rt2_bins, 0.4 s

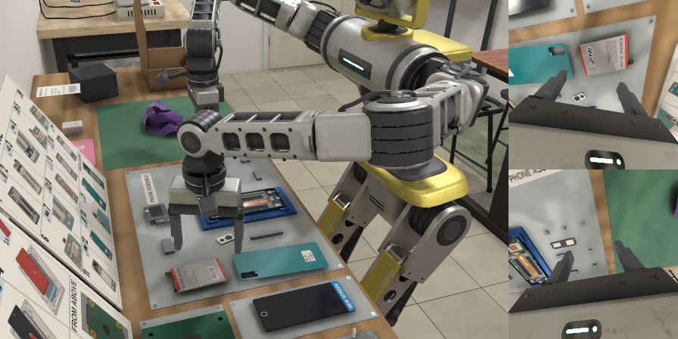R 384 -166 82, 0 0 -100, -10 -100 0, 76. L 492 177 47, 0 0 -100, 88 -47 0, 92. Base. Camera 694 853 596, -34 -80 -50, -92 39 0

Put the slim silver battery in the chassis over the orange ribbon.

0 128 128 128 128 128 128 79 147 147 126 127 129 200 41 128 128 128
